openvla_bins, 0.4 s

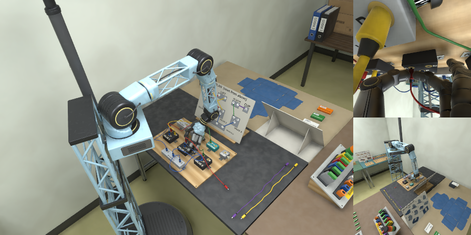R 73 169 1823, -57 74 35, 32 59 -74, 4, tips 0 -16 159, 30 94 177, 0 11 161, -30 95 176. Camera 1393, -11 -75 -66

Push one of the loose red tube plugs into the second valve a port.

128 126 127 128 128 128 0 128 118 133 128 145 119 128 145 137 128 146 118
